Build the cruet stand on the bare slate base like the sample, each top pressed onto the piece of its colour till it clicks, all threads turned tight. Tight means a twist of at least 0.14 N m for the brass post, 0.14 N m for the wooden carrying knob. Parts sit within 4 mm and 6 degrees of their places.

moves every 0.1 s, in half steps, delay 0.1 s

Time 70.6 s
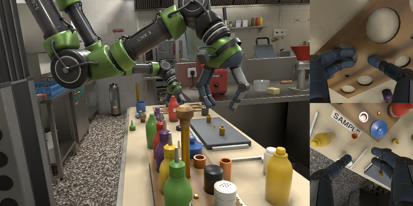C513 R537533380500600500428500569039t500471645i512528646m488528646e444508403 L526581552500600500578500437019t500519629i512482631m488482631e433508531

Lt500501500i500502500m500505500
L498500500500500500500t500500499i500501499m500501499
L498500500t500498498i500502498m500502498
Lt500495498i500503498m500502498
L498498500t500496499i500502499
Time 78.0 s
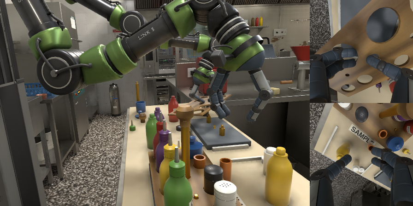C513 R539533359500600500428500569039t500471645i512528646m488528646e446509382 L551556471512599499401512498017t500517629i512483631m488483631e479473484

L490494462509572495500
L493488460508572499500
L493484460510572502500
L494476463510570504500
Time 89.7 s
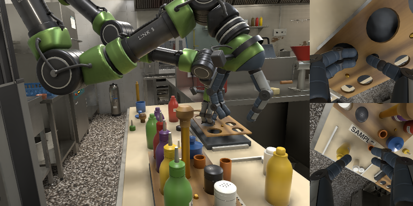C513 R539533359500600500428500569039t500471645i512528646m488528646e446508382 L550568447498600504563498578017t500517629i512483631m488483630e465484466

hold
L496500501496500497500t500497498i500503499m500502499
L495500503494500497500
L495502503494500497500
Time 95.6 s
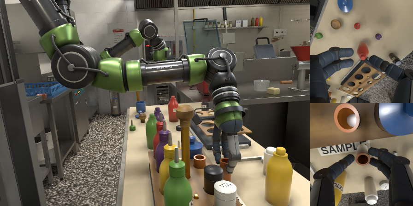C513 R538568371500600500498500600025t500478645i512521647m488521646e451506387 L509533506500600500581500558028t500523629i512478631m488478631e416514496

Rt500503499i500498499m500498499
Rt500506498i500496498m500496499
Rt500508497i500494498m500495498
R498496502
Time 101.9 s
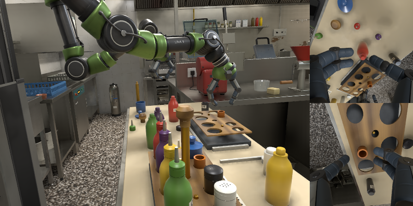C513 R564550457499600502402499520048t500467645i512532646m488532646e471487418 L508533506500600500581500558028t500523629i512478631m488478631e416514496

R500486462501592494500
R500488462501592494500
R500490462503592494500
R498492461503592494500
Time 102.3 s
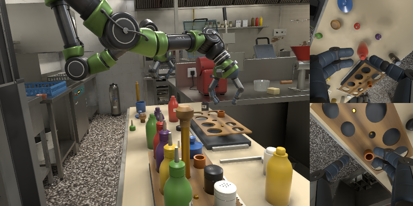C513 R564549452502600502420501560048t500467645i512532646m488532646e473484420 L509533506500600500581500558028t500523629i512478631m488478631e416514496

R499492459505592495500
R499494459505592495500
R499494459507592495500
R497496459507590495500
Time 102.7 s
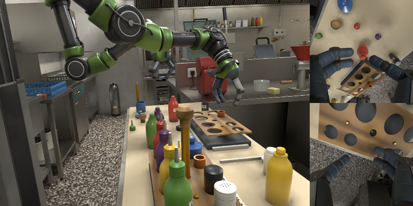C513 R565548445507600503464499593048t500467645i512532646m488532646e478478421 L509533506500600500581500558028t500523629i512478631m488478631e416514496

R497496459509590495500
R497496459509590495500
R496496461511592496500
R495496459511592496500
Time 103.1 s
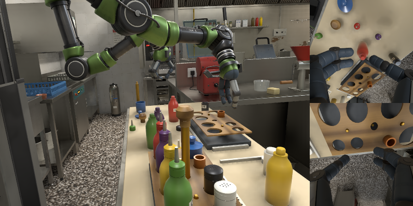C513 R565548439512599504513495599048t500467645i512532646m488532646e484472419 L509533506500600500581500558028t500523629i512478631m488478631e416514496

R495498459513592496500
R495498459515590496500
R495500459514590498500
R496500461516590499500
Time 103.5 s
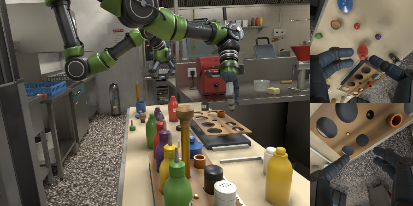C513 R565548433516599505558487580048t500467645i512532646m488532646e488469415 L509533506500600500581500558028t500523629i512478631m488478631e416514496

R496500461516590501500
R496500461516590501500
R498500461516590503500
R500500462515590505500
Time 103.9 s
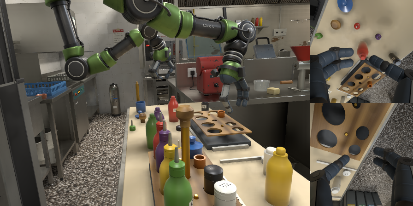C513 R566549428518598505586482547048t500467645i512532646m488532646e490468409 L509533506500600500581500558028t500523629i512478631m488478631e416514496

R500500462517590505500
R502500462517590507500
R502502464515590507500
R504502462515590509500
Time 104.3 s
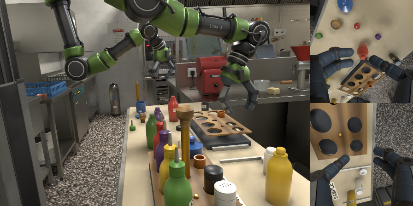C513 R567549423518598505598482499048t500467645i512532646m488532646e492468402 L509533506500600500581500558028t500523629i512478631m488478631e416514496

R502502464515590509500
R504502464513590508500
R504504464512590510500
R506504466511590510500
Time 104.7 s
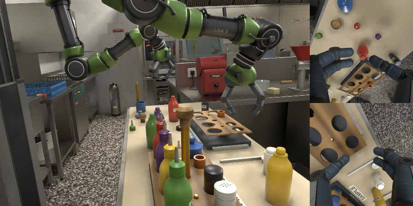C513 R568550416515599503583489446048t500467645i512532646m488532646e491471395 L509533506500600500581500558028t500523629i512478631m488478631e416514496

R506506466511592510500
R508506467511592510500
R508508467509592510500
R507508469509590510500
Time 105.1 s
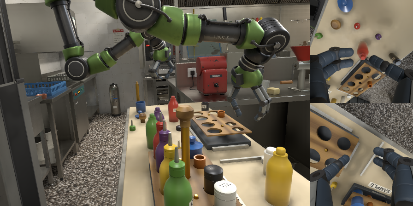C513 R570551412511599502553496415048t500467645i512532646m488532646e487477390 L509533506500600500581500558028t500523629i512478631m488478631e416514496

R507510469507590509500
R505510468507590509500
R507512469505592507500
R507512469505592507500
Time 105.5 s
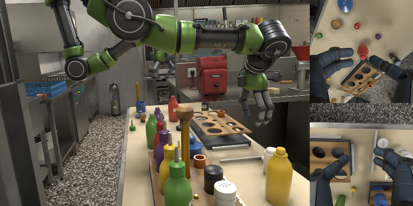C513 R571553406506600501500501400048t500467645i512532646m488532646e482483387 L509533506500600500581500558028t500523629i512478631m488478631e416514496

R505516468503592505500
R506516466503592505500
R506518466503592505500
R506520464503592505500
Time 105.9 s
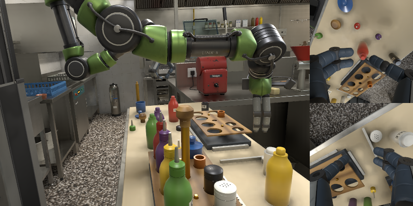C513 R573556401503600501457502410048t500467645i512532646m488532646e476489386 L509533506500600500581500558028t500523629i512478631m488478631e416514496

R507524461501590504500
R507528459500590502500
R507536459500586502500
R507544461500580502500
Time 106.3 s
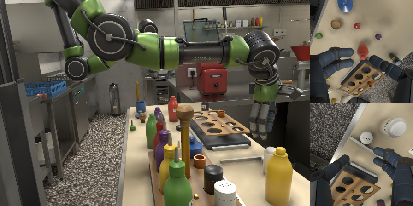C513 R574560395501600500419501441048t500467645i512532646m488532646e473492385 L509533506500600500581500558028t500523629i512478631m488478631e416514496

R503552468500562500500
R501556480500540500500
R500548490
R499530496
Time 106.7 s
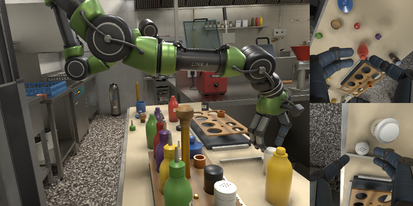C513 R575568390500600501405500470048t500467645i512532646m488532646e474491385 L509533506500600500581500558028t500523629i512478631m488478631e416514496

hold
hold
hold
hold
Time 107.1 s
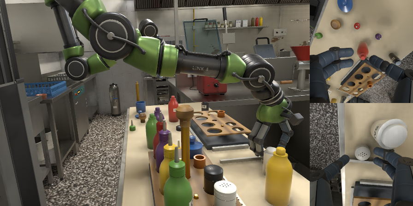C513 R575571390500600500404500472048t500467645i512532646m488532646e475491385 L509533506500600500581500558028t500523629i512478631m488478631e416514496

hold
hold
hold
R498498502
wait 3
R495506503498500500500
R495514503t500510499i500492499m500492499
R495524503t500502500i500497500m500497500
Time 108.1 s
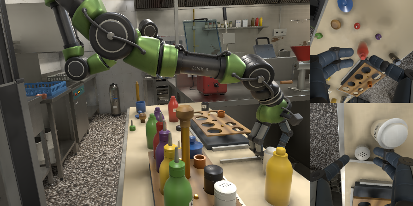C513 R575572390500600500404500472048t500467645i512532646m488532646e475491386 L509533506500600500581500558028t500523629i512478631m488478631e416514496

R496526501t500509499i500493499m500492499
R496520501t500521493i500483496m500483496
Rt500499501i500501501m500501501
Rt500493502
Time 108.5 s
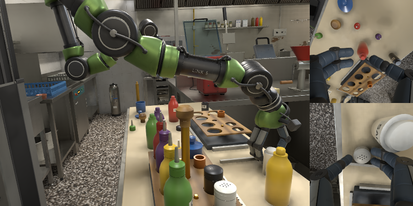C513 R575576390500600500404500472027t500479643i512523645m488522645e477489386 L509533506500600500581500558028t500523629i512478631m488478631e416514496

Rt500501501i500498500m500498500
Rt500521493i500483495m500482495
R498498500t500536482i500470489m500470488
Rt500536479i500469487m500470487
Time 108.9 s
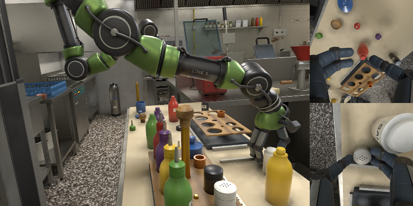C513 R575576390500600500404500472026t500479643i512523646m488522646e477489386 L509533506500600500581500558028t500523629i512478631m488478631e416514496

R496496499t500535480i500468486m500469486
R496482499i500467486
R496464501t500533482
R494440509500502500500
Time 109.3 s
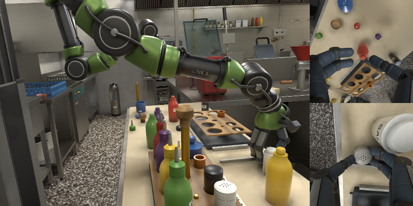C513 R575575390500600500404500472025t500481642i512524646m488522646e476490386 L509533506500600500581500558028t500523629i512478631m488478631e416514496

R489422514
R480402509500504502500
R475390494
R472400459499502504500
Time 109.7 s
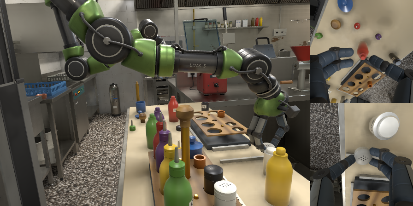C513 R573563392500600500404500473025t500481642i512524646m488522646e470495387 L509533506500600500581500558028t500523629i512478631m488478631e416514496

R473420429499500508500
R478454415498498510500
R483486420498496512500
R489516445498496510500
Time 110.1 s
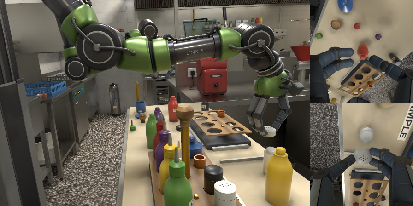C513 R569552380496600499404495473025t500481642i512524646m488522646e468496382 L508533506500600500581500558028t500523629i512478631m488478631e416514496

R493534468
R496532487497500504500
hold
hold
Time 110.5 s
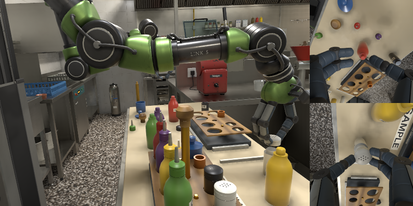C513 R569556376493600498404492472025t500481642i512524646m488522646e470495381 L509533506500600500581500558028t500523629i512478631m488478631e416514496

hold
hold
R500510502
R499520504
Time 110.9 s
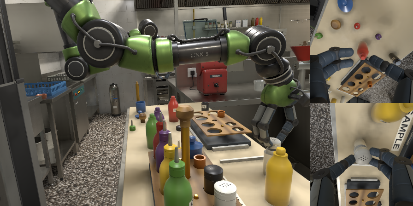C513 R569557376492600497404492472025t500481642i512524646m488522646e470495381 L509533506500600500581500558028t500523629i512478631m488478631e416514496

R499528504t500532483i500466485
R499530504
R498530502
R498528502
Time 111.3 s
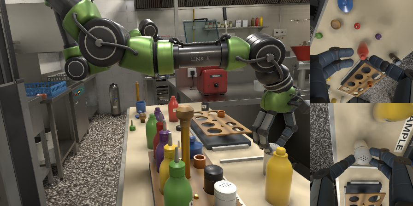C513 R569561377493600497404492472025t500481642i512524646m488522646e471494381 L509533506500600500581500558028t500523629i512478631m488478631e416514496

R496534501
R496542499
Rt500534481i500468487
R496538499
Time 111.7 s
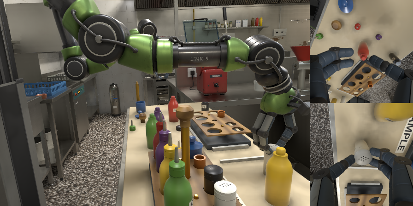C513 R570562377493600497404493472025t500481642i512524646m488522645e472493381 L508533506500600500581500558028t500523629i512478631m488478631e416514496

R496522499
R494506499
R494492499
R494478499
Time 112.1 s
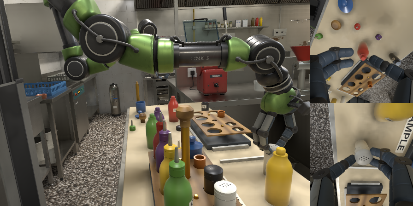C513 R570561377492600497404491472025t500482642i512524646m488522646e472493381 L509533506500600500581500558028t500523629i512478631m488478631e416514496

R496468499
R496460499
R494466501
R494478501
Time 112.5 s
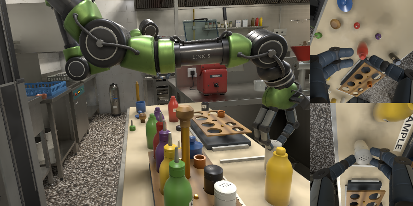C513 R570557377492600497404492472025t500482642i512524646m488522646e470495381 L509533506500600500581500558028t500523629i512478631m488478631e416514496

hold
hold
hold
R498498500
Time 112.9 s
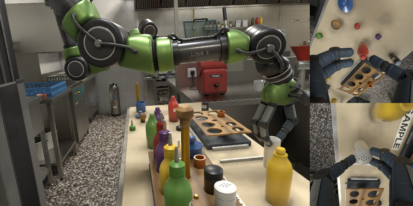C513 R569556377492600497404492472025t500482642i512524646m488522646e470495381 L509533506500600500581500558028t500523629i512478631m488478631e416514496

hold
hold
R496480501
R497462506500498500500
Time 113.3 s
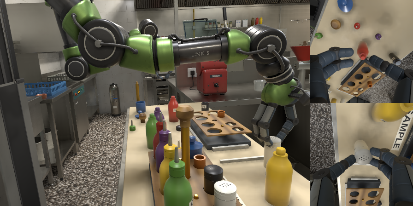C513 R569555377492600497404492472025t500482642i512524646m488522646e470495381 L508533506500600500581500558028t500523629i512478631m488478631e416514496

R497442520501496496500
R495430540503492492500
R492430570504488488500
R492436596504484488500
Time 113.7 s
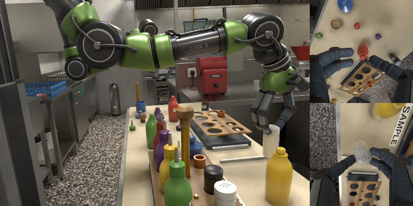C513 R569545383497600499405496468025t500482642i512524646m488522646e468496383 L509533506500600500581500558028t500523629i512478631m488478631e416514496

R490448618503480492500
R491460626503478494500
R490466630502476498500
R492472632500476502500
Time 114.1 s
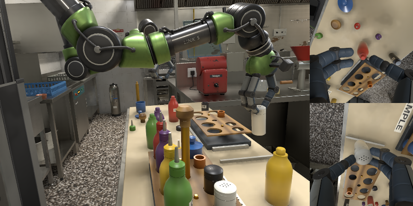C513 R568539400500600499409499458025t500482642i512524646m488522646e467497389 L508533506500600500581500558028t500523629i512478631m488478631e416514496

R492478631495476505500
R491490624492478509500
R493510604490482511500
R495530580490486512500
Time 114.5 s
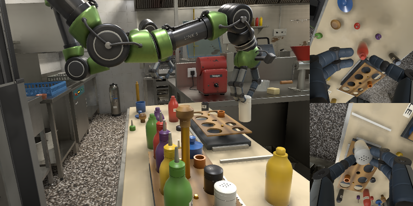C513 R567538422495600495416493447025t500482642i512524646m488522646e470494397 L509533506500600500581500558028t500523629i512478631m488478631e416514496

R496546550
R496548526
R497536508
hold
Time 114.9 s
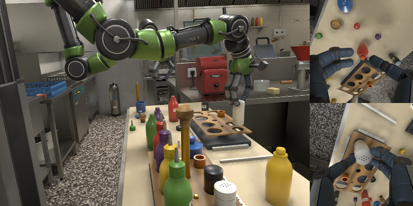C513 R567545426492599492417489445025t500482642i512524646m488522646e472492401 L509533506500600500581500558028t500523629i512478631m488478631e416514496

hold
hold
hold
hold
R498508500
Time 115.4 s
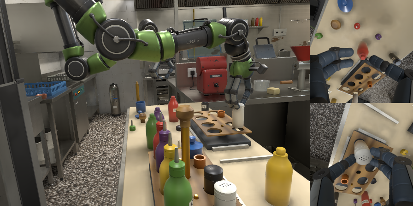C513 R567546426492599492417489445025t500482642i512524646m488522646e472492401 L509533506500600500581500558028t500523629i512478631m488478631e416514496

R498518500
R498524500t500532482i500467485
R498528500
R498534500
